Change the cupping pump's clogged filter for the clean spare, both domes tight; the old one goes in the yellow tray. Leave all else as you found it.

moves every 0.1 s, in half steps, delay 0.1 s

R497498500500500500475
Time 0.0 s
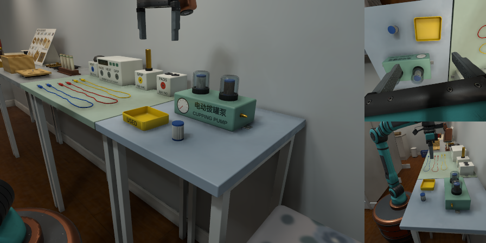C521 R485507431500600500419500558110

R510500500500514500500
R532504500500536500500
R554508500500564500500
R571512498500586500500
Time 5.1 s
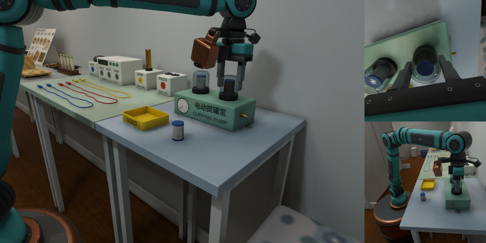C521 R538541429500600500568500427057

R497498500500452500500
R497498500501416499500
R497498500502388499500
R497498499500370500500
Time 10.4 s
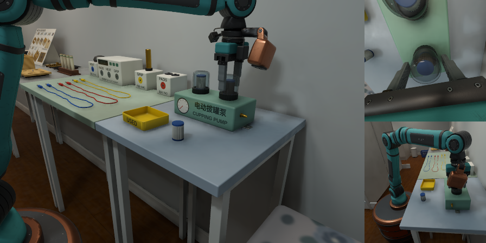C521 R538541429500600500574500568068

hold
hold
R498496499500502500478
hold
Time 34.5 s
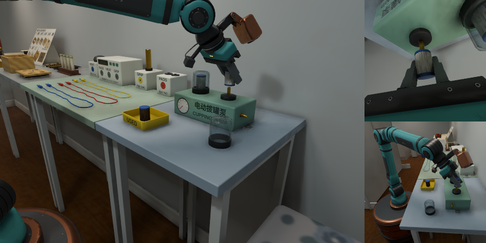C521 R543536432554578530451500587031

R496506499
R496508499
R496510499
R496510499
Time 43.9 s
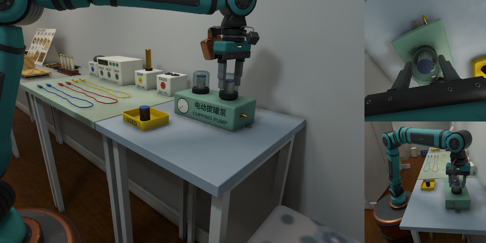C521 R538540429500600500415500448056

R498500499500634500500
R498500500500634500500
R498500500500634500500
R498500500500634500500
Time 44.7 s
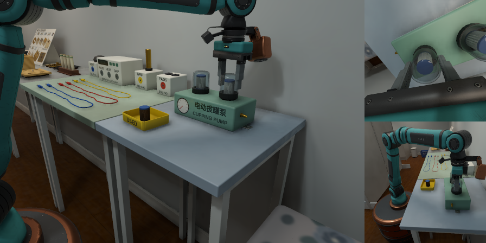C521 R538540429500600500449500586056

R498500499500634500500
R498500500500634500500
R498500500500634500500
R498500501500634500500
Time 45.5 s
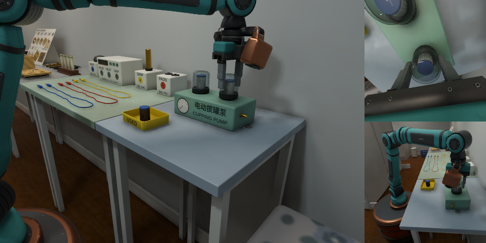C521 R538540429500600500587500550056

R498500499500634500500
R498500500500634500500
R498500500500628500500
R498500501500606500500
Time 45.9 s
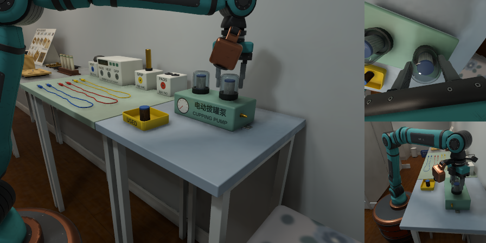C521 R538540429500600500596500473056

R498500501500578500512
R497500500500544500500
hold
hold
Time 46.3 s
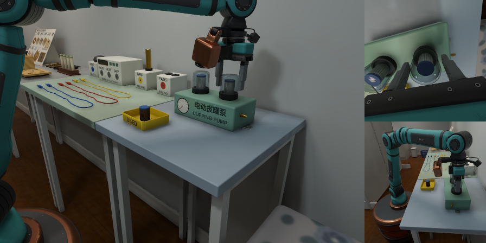C521 R538541430500600500570500428068

hold
hold
R497498500500464500500
R497498500501426499500
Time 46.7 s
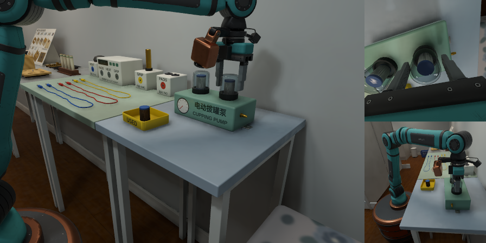C521 R538541430500600500569500427068

R497498500501394499500
R497496500500380500500
R497496499500374500500
R498496501500372500500
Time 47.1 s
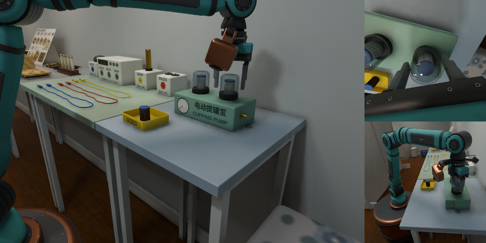C521 R538541430500600500598500480068

R498496500500370500500
R498496500500370498500
R498498499501370498500
R496498498501372498500
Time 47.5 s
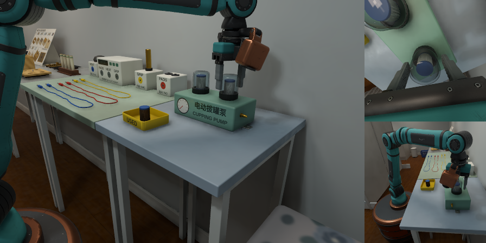C521 R538541430500600500584500555068

R496496499500372500500
R497496500500370500500
R497496499500370500500
R497498499502370499500
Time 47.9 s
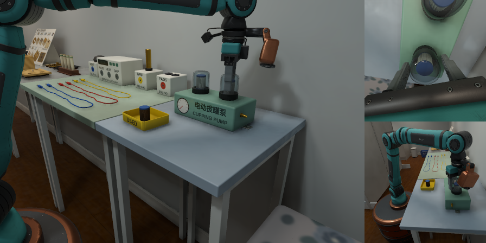C521 R538541430500600500521500598068

R498496498502372500500
R498496500500372500500
R498496499501372498500
R497498501501370498500
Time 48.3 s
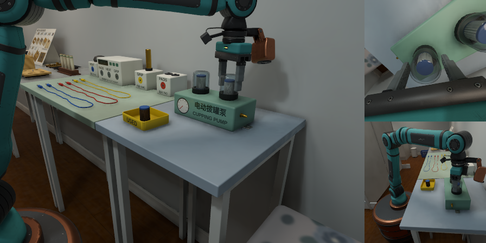C521 R538541430500600500447500585068

R496496499500370500500
R497496500500372500500
R497498499500382500500
R497498499500400500500
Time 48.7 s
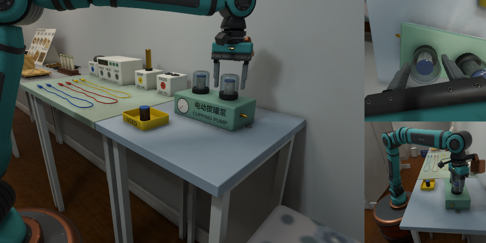C521 R538541430500600500403500524068

R498498498500434500500
hold
hold
R496496499500498500478
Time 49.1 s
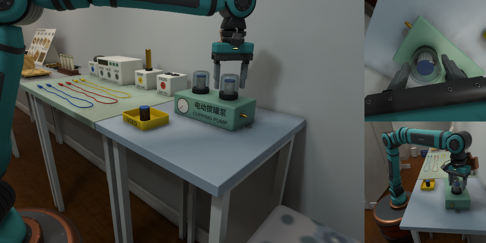C521 R538541430500600500401500487068

hold
R498496500
hold
R498496500500506500500
R498496500500534500500
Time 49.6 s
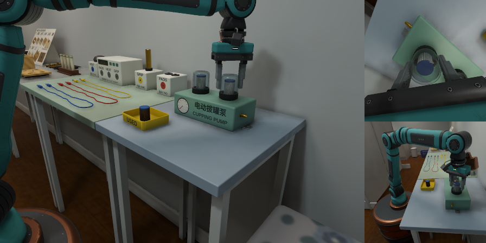C521 R538541429500600500401500486056

R498496500500566500500
R498496500500600500500
R498496500500620500500
R498496500500630500500
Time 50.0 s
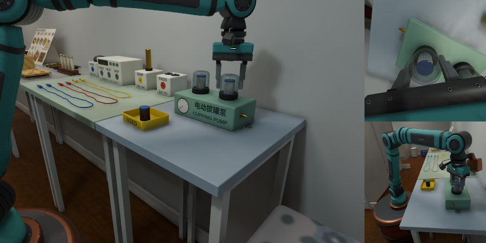C521 R538541429500600500402500518056

R498496501500634500500
R497496499500636500500
R497496500500636500500
R497496501500636500500
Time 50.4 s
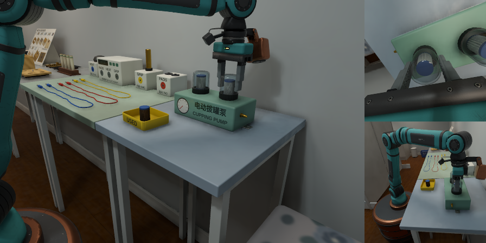C521 R538541429500600500443500582056

R498496499500636500500
R498496500500636500500
R498496500500636500500
R498496500500634500500
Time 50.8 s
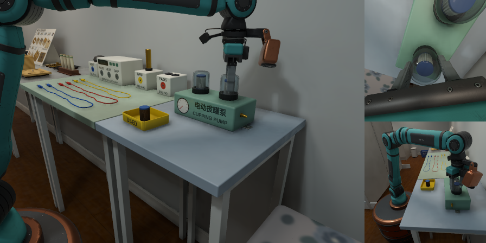C521 R538541429500600500521500598056

R498496501500634500500
R497496500500636500500
R497496500500636500500
R497496501500636500500
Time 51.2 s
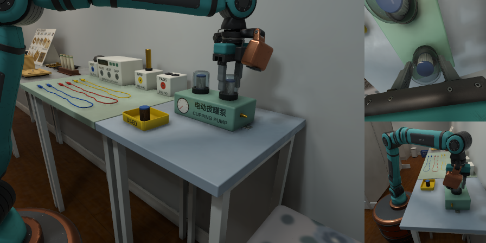C521 R538541429500600500585500552056

R498496499500634500500
R498496500500636500500
R498496500500630500500
R498496501500608500500
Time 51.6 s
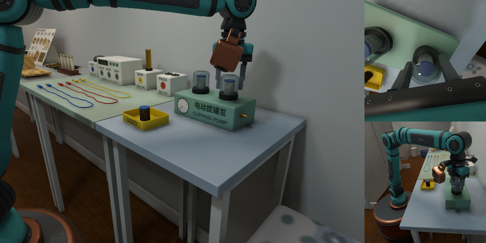C521 R538541429500600500597500474056

R498496501500578500512
R497496500500544500500
hold
hold
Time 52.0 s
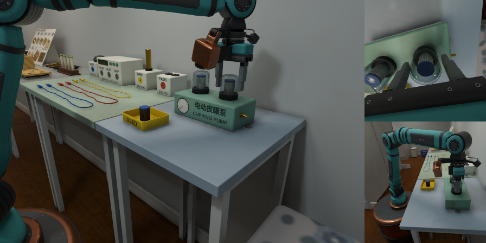C521 R538541430500600500570500428068

hold
hold
R497498500500462500500
R497498500500424500500
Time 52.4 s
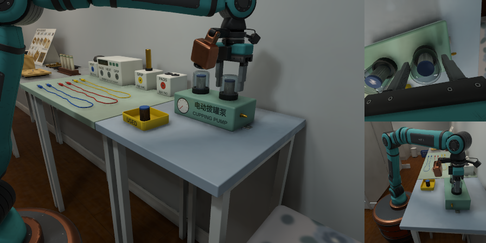C521 R538541430500600500569500428068

R497496500500392500500
R497496500500378500500
R497496499500370500500
R498498499500368500500
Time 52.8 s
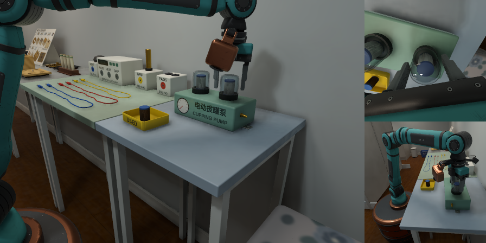C521 R538541430500600500598501482068

R498498500500366498500
R498496500500368498500
R498496499501368498500
R497496498500368500500
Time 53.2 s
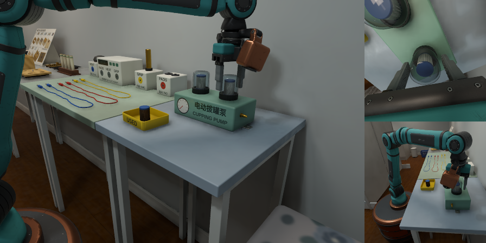C521 R538541430500600500582500558068

R497498500500366500500
R497498500500366500500
R497496499502368499500
R498496499502368499500
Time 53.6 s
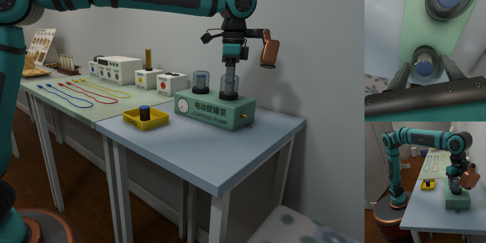C521 R538541430500600500516500599068

R496496498500368500500
R496498499500368500500
R497498501500368500500
R497496501501370498500
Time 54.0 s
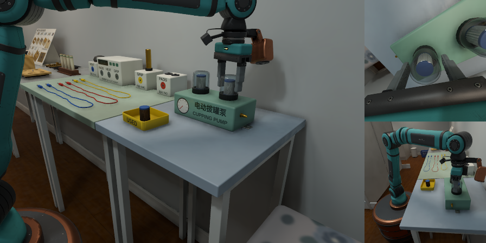C521 R538541430500600499441500580068

R497496500501380499500
R497496500502396499500
R497496499500432500500
R497498499500466500500
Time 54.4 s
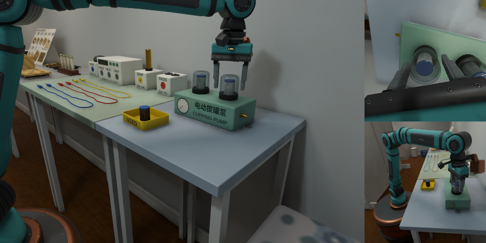C521 R538541430500600500403500524068

hold
R498496498500498500484
hold
R498496500
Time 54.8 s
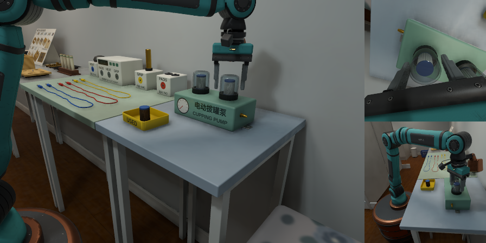C521 R538541430500600500401500515058

hold
R498496500500506500500
R498498500500532500493
R498498500500566500500
R498498500500598500500
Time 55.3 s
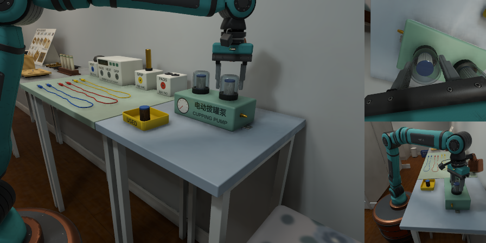C521 R538541430500600500402500520057

R497498499500618500500
R497498499500628500500
R497498500500632500500
R497498500500634500500
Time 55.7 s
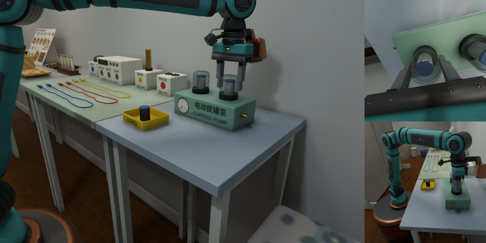C521 R538541429500600500434500575057

R497498501500634500500
R498498499500634500500
R498498500500634500500
R498498500500634500500
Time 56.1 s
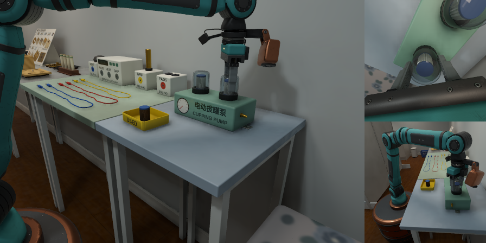C521 R538541429500600500508500600057

R498498501500634500500
R498498501500634500500
R497498500500634500500
R497498500500634500500
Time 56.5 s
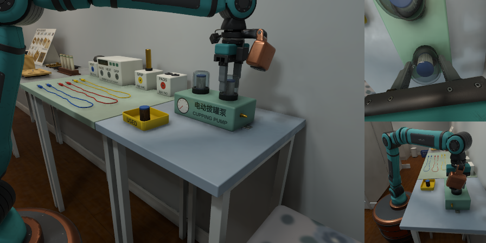C521 R538542429500600500577500563057

R497498501500630500500
R498498499500618500500
R498498500500602500500
R498498500500582500500
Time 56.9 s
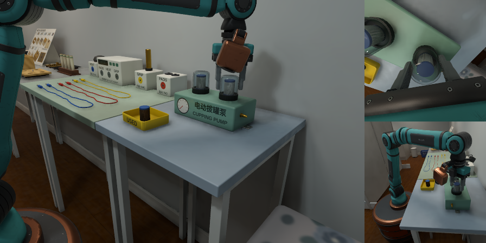C521 R538542429500600500600500491057

R498498500500566500500
R498498501500550500500
R498498501500538500500
R498496501500524500500
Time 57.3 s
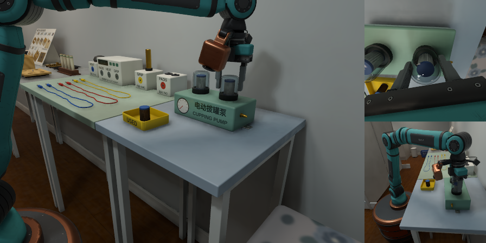C521 R538542429500600500587500451057

hold
hold
hold
R497496499500504500523
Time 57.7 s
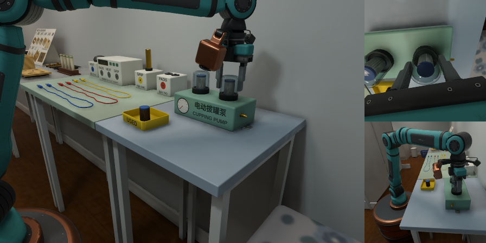C521 R538542430500600500582500443057

R497492499500500500500
R497472499500484500500
R497448499500460500518
R497422499499428498500
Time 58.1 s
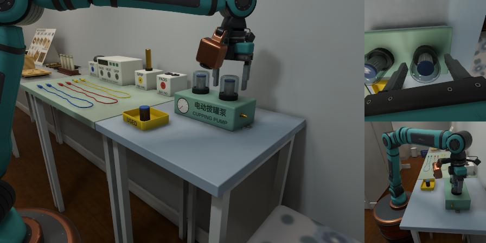C521 R538540430500600500585500448091

R496408497500404496500
R490410498499388487500
R483418496499384480500
R469432494496382472500
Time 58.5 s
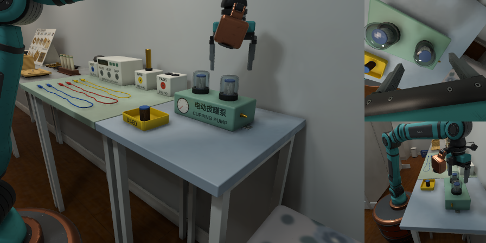C521 R538525429504600501600496501098

R461446492491382467503
R453462489486382461500
R446474487480384455500
R439482486474386450500
